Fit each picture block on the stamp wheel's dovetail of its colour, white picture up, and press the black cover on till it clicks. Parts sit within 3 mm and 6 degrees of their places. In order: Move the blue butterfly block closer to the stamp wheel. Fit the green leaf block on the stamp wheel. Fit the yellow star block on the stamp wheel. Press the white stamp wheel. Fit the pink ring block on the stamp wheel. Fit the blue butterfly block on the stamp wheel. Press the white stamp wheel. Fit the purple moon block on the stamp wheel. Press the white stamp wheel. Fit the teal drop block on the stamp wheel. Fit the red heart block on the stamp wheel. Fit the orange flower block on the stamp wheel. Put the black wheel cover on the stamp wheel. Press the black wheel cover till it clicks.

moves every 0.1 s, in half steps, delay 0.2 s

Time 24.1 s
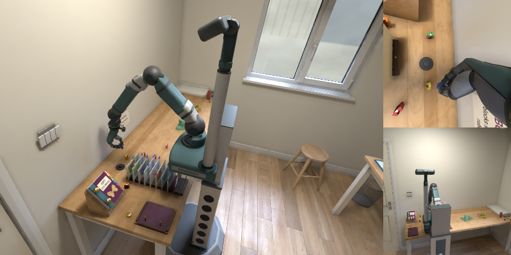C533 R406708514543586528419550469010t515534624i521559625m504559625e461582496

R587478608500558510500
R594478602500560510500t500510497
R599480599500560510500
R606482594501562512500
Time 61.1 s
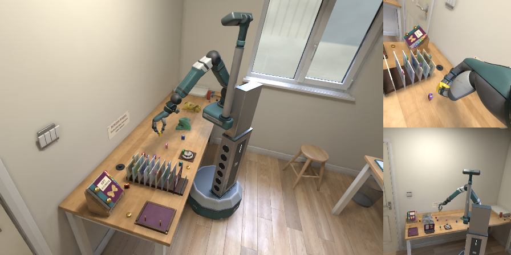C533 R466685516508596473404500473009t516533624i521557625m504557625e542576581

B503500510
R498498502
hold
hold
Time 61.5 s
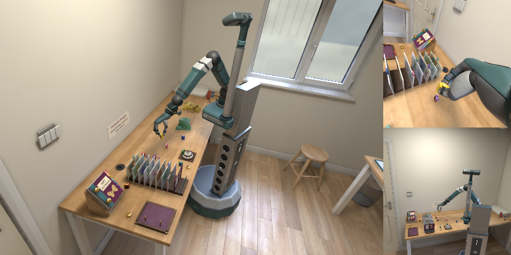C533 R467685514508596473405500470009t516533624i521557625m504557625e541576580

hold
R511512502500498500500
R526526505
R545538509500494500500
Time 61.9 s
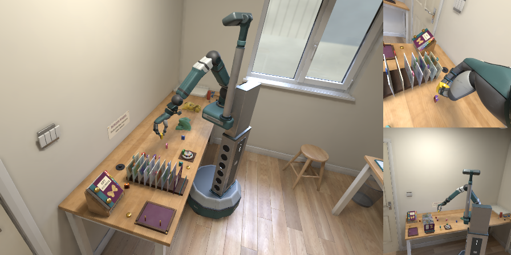C533 R469687514508596473405500469009t516533624i521557625m504557625e541576580

R562548511500492502500
R579560516500490502500
R591568521500488502500
R591568523500488502500
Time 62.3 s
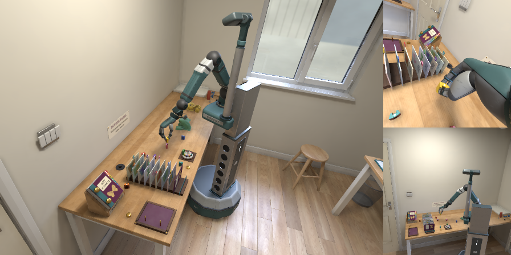C533 R483698517509596474407498464009t516533624i521557625m504557625e542577578

R585566525500490502500
R572558521502490500500
R557548518502492500500
R542540513500494500500
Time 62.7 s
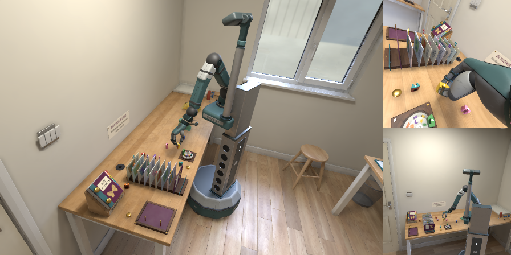C533 R498710522509596475410497457009t516533624i521557625m504557625e542579574

R528530508
R515516503
hold
hold
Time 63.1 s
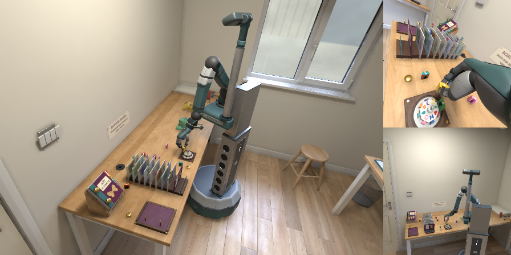C533 R505717524509596476411497455009t516533624i521557625m504557625e540583570

R500500500
hold
R500504500m501498500
R500506502
R500508502500498502500
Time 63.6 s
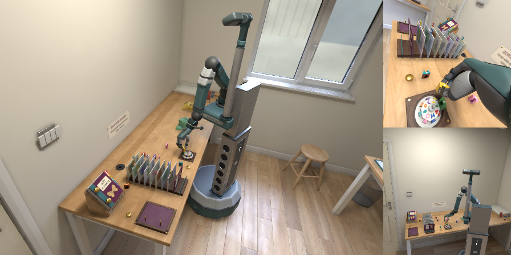C533 R505717524510596476411498455009t516533624i521557625m504557625e540583570

R500508500
R502508500
R502508500
R502510500
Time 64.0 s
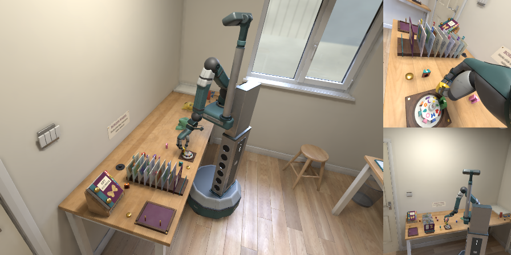C533 R505719524509597476411497454009t516533624i521557625m505558626e539584569

R502510502
R500510502
R500510502
R502510502
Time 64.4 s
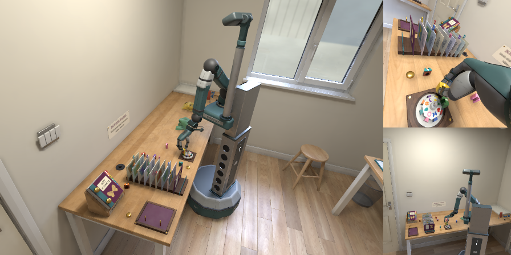C533 R505721525509597476411497454009t516533624i521557625m505558626e538586567

R502508500
R500508500
R500508502
R502508502
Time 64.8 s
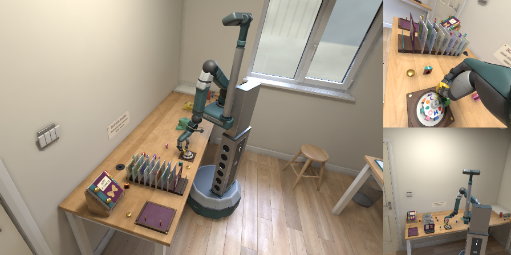C533 R506724525509597476411497454009t516533624i521557625m505558626e537588566

R502508502
R500506500
R500506500
R502506502
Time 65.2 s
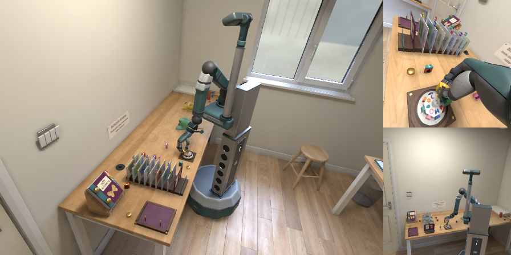C533 R506725525509597476411497454009t516533624i521557625m505558626e536589565

R502506502
R502508502
R500508500
R500508502
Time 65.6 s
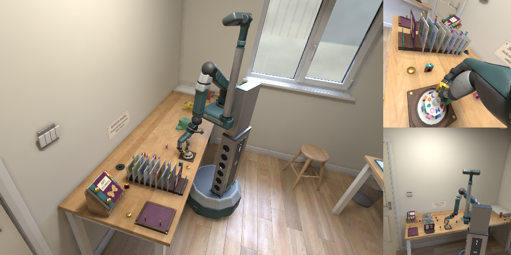C533 R506726525509597476411497454009t516533624i521557626m505558626e536590565

R500506502
R500508500
R502508500m500497498
Rt502507498i500494498m500498499
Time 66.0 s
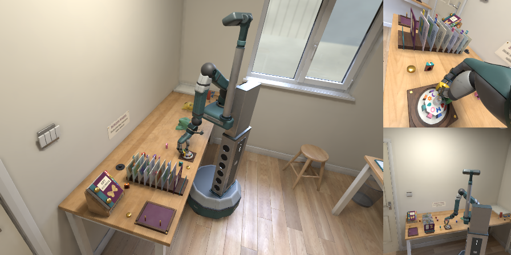C533 R506728525509597476411497454009t516533624i521557626m505558626e535592564

hold
R500500500
Rt501508498i499494498
Rt501506498i499495498m500499499
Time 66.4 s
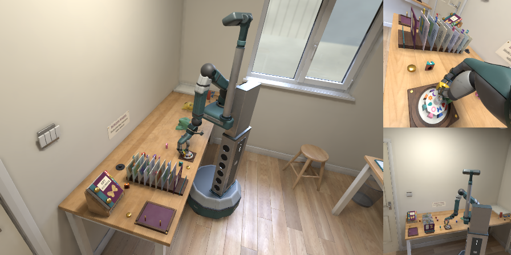C533 R506729525509597476411497454010t517533624i522557626m505557625e534592563

Rt500502500i500498500m500499500
Rt500499500i500501500m500501500
Rt500497500i500503500m500503500
Rt500495500i500505500m500506500
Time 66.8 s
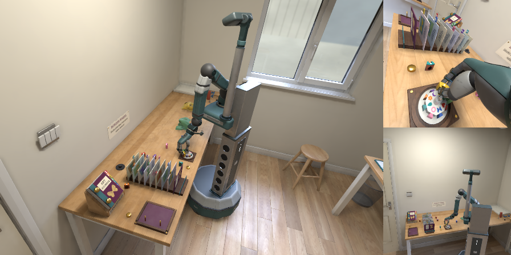C533 R506729525509597476411497454011t516532625i521558626m505558626e534592563

Rm500505500
hold
Rt500496500
Rt500495500
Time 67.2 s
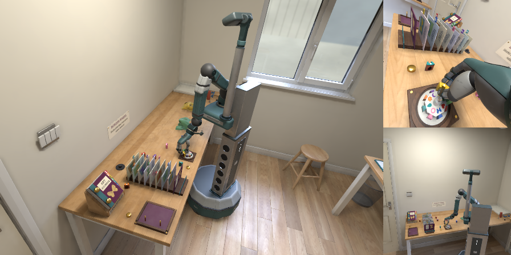C533 R506728525509597476411497454018t516530624i521563626m505563625e534592564

R500502502
R500502502t500494500
R500502502t500494501
R500502502
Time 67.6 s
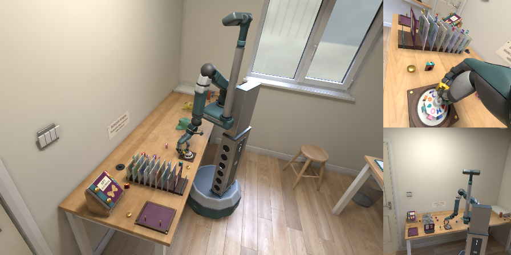C533 R506728525509597476411497454020t517528623i521563626m505563625e535592564

R500502502
Rt500495501
hold
hold
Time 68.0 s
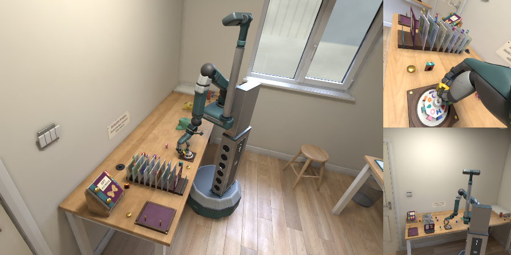C533 R506728525509597476411497454022t517527624i521563626m505563625e535592564

R500488502
R499474504
R480464511498506500500
R459466519496516499500i500506500m500506500
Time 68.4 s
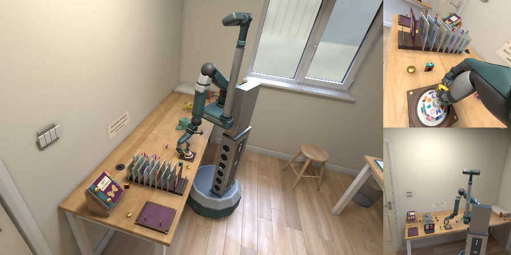C533 R505725525509597476411497454025t516523625i521563626m505563625e536590565

R433476533491526498500t499501500
R414484547489532498500
R402490560489536498500
R400494569489538498500
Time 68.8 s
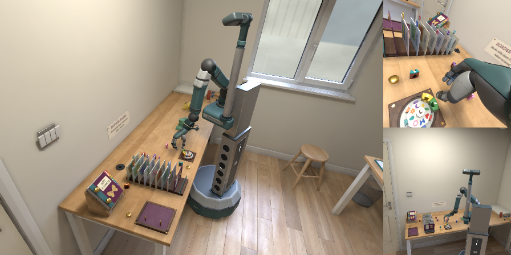C533 R490720532505595468404496474031t516524625i521569626m504569625e533587573

R411500570490536500500
R422502566490530500500
R437504559492526500500
R450504552494522501500
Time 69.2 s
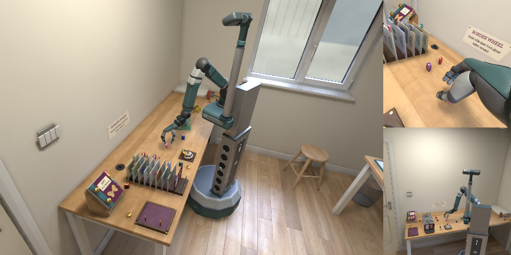C533 R473719544498592461400497496030t516524625i521569626m504569625e525589581

R464508541496514501500
R475510528496510501500
R487508515
R495502507
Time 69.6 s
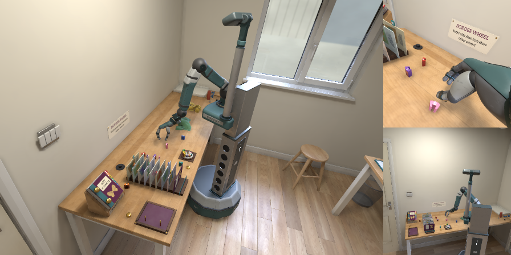C533 R464721553493590458400497509030t516524625i521569626m504569625e520591585

hold
R500498502500500500500
R502500500
R515504495500498500500
R530510489500496500500
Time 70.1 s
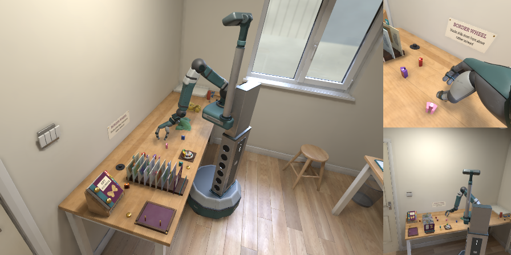C533 R464721553493590458401496509030t516524625i521569626m504569625e520592585

R540518487500494500500
R542526487500494500500
R531532491500496500500
R513532495
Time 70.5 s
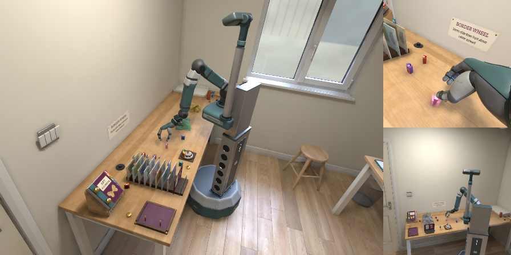C533 R471724551494590458400496506030t516524625i521569626m504569625e520594582

R503530497
R502524500
R500514500
R500504500500500500500
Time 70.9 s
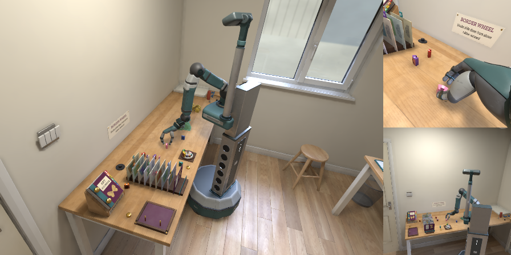C533 R474731550495590457400497505030t516524625i521569626m504569625e517599580

R500500500
Rt499507500i500492500m500495500
hold
Rt500507500i500492499m500495500
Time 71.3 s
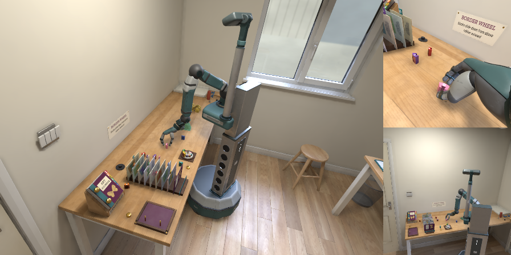C533 R474732550495590457400497505030t516524625i521569626m504569625e516600580

Rt500506500i500492499m500494500
Rt500506500i500493500m500495500
Rt500503500i500496500m500494500
Rt500500499i499500499m500494499
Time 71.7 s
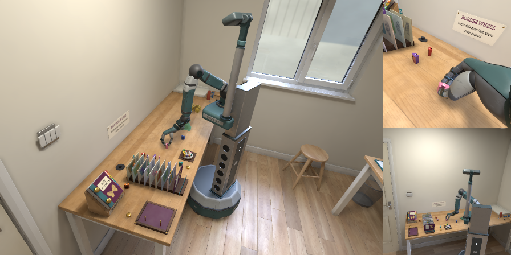C533 R474732550495590457400497505013t515532625i522559626m505562626e516600580

Rm500494500
Rt501508498i499494498m500500499
Rt501513497i500491498m500500499
Rt501516496i500490498m500499499
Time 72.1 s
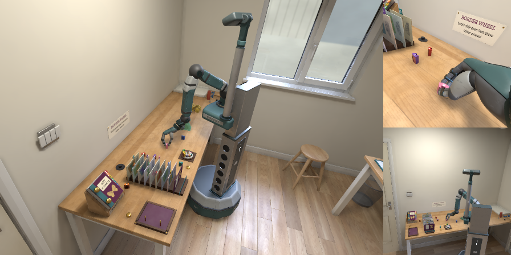C533 R474732550495590457400497505012t515531625i521558625m504557626e516600580

Rm500497498
hold
Ri499489496m500496498
hold
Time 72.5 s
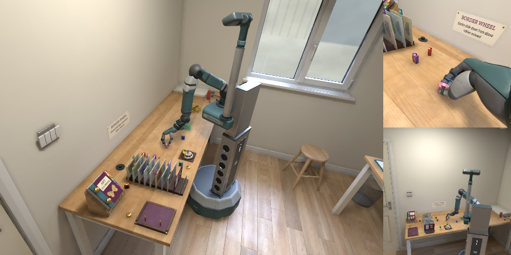C533 R474732550495590457400496505009t515534625i522557626m504559625e516600580

hold
R500484500
R502468500502498500500
R509466496510488498500
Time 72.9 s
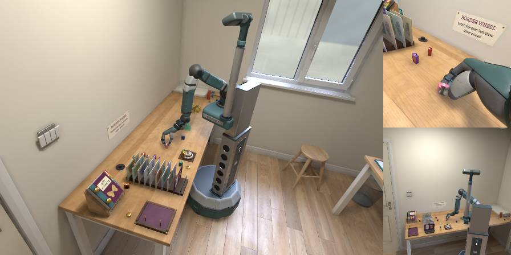C533 R474732550495590457400497505009t514534625i522557626m504558625e517599580

R516472490522478495500
R523478485531466493500
R531482481537456492500
R537482482539450492500
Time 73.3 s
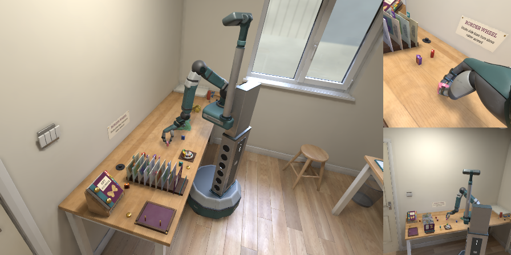C533 R476725549501595467400499493009t514534625i522557626m504558625e523590581

R539484483539446492500
R540486485539444490500
R538488488536442488500t503513496m500497499
R538488488534442488500
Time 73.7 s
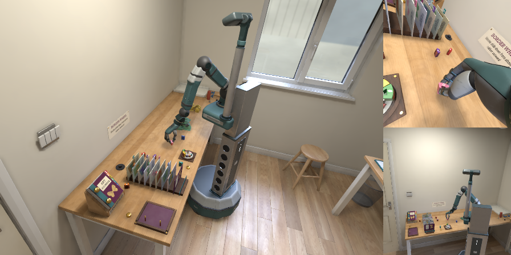C533 R485722547514599500411512457009t514534625i522557626m504558625e530584580

R539488490532440489500
R537490492530440487500
R535492492528440486500
R536492494527438484500
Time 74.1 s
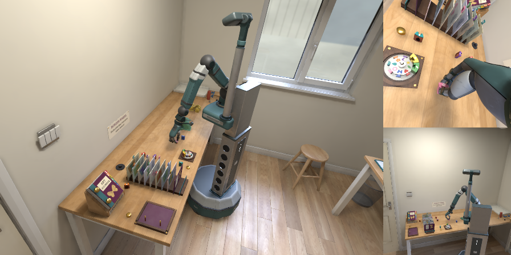C533 R494719546514593535443536426009t515533625i522557626m504558625e534583577

R534492495525438482500
R531494493523438483500
R529494494520438481500
R529494494520438479500
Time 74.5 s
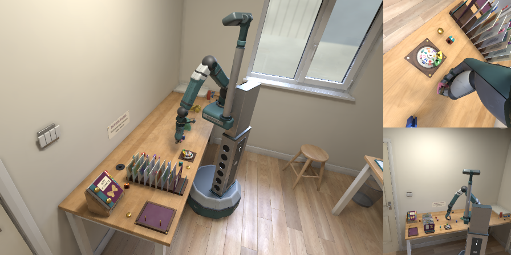C533 R501717546503583556487556418009t515533625i522557626m504558625e536584573

R527494494518438478500
R525494493515438476500
R525494493515438474500
R525494493513438473500
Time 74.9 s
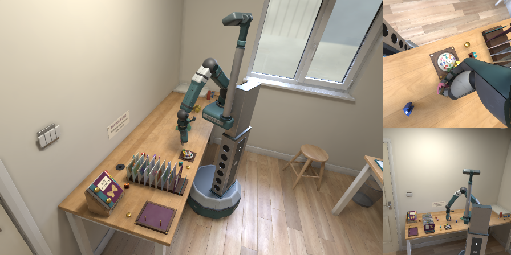C533 R505716545489576564528564428009t515533625i522557626m504558625e537587567

R525494491510438471500
R524494489510440469500
R522496487509442467500
R523496485509442465500
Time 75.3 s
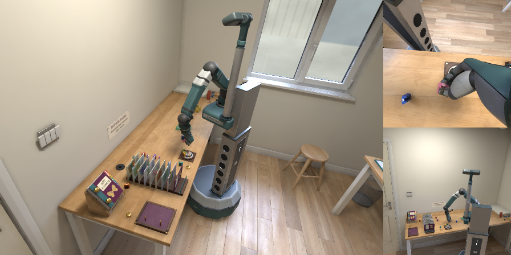C533 R511714543474574562569559458009t515533625i522557626m504558625e538591561

R523496485508442463500
R525498482506444462500
R525500482506446460500
R525502482504452462500
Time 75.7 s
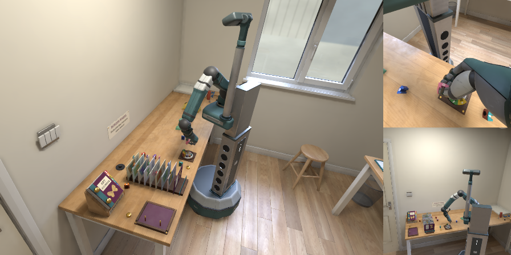C533 R516714538469580552594535502009t515533625i522557626m504558625e539597555

R523506483503458465500
R519508486503466469500
R516510488503472475500
R512516491502480481500
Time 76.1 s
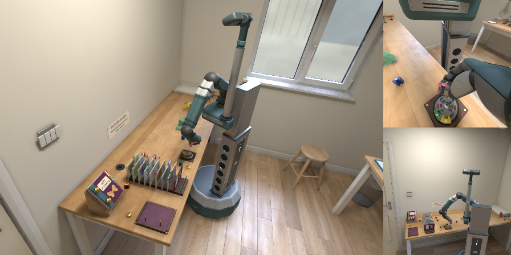C533 R521715535474585546594512531009t515533625i522557626m504558625e541604549

R509518494501486487500t504513497i498489496m500498500
R505512497501492494500
R500504500500498498500
hold
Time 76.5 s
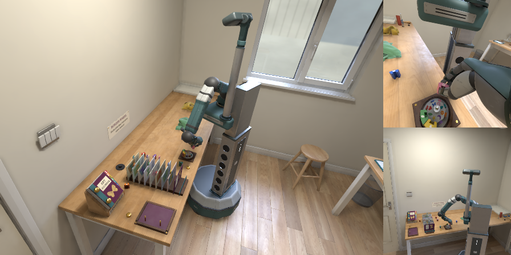C533 R524718533480588544590499544009t515533625i521557626m504558626e541609546

hold
hold
R500502500500498498500
R500504500
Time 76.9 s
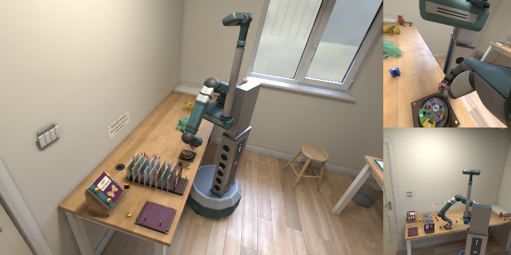C533 R523718533480588544590498544009t516533625i520557626m504558626e541609546

R500506500499498496500t502513496
R500506500501498496500
R500508500
R500508498
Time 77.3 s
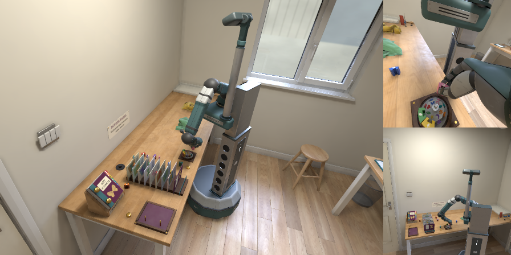C533 R523720533481588544589496546009t515533625i520557626m504558626e541610545

R500510498
R500510500
R498510500
R498508500
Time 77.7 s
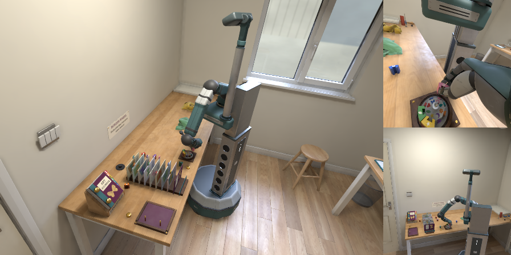C533 R523722533481588544589496546009t515533625i520557626m504558626e540612544

R500508500
R500508500
R500508498
R500508498
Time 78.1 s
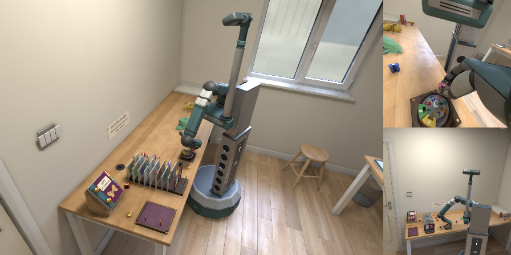C533 R523724533482588544589496546009t515533625i520557626m504558626e540614544

R500508500
R500506500t501513496
R498504500
R498504500
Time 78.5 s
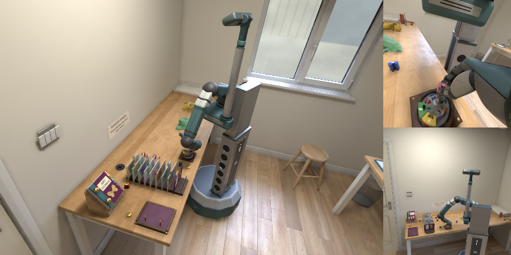C533 R523725532482588544589496546009t515533625i520557626m504558626e539615544

R500506500
R500508500
R500508500
R500508500
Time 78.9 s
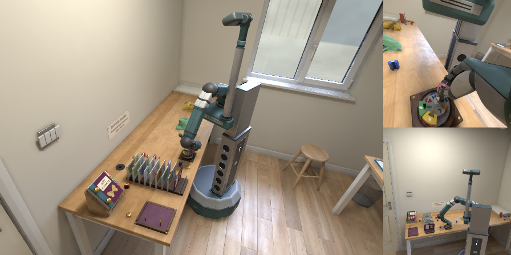C533 R522727532482588544589496546009t515533625i520557626m504558626e539616543

R500508500
R500508500
hold
hold
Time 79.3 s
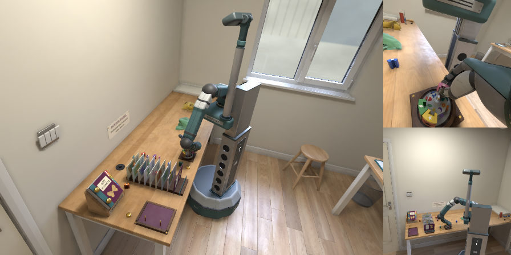C533 R522728532482588544589496546009t515533625i520557626m504558626e539618543

hold
Rt501506498i500494498m500499499
Rt500501500i500499500m500499500
R500500502t500498500i500502500m500502500
Rt500496500i500504500m500505500
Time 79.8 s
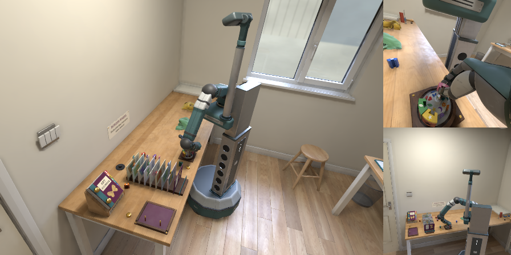C533 R522729532482588544589496546010t515532625i520557626m504558626e539618543

Rt500494499i500509499m500508500
Rt501496499i500507499m500505500
Rt501498499i500504499
hold
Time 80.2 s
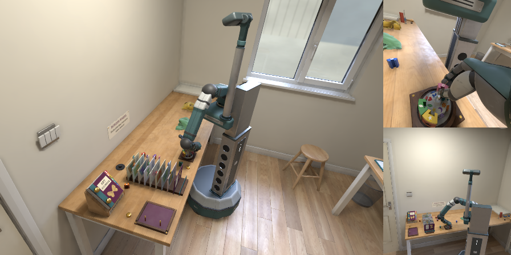C533 R522729532482588544589496546021t515528624i520564626m504565626e539618543

R500500500i501499500
R502500502
hold
hold
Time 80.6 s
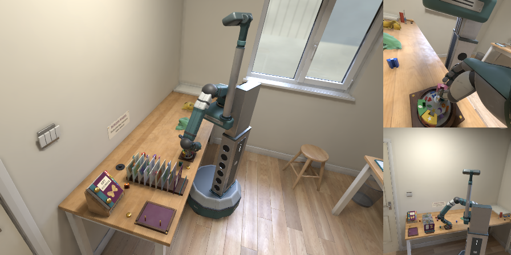C533 R522729532482588543589496546021t515529624i521565625m504565626e539618543

Rt500501500
hold
hold
R500484500
R500468502
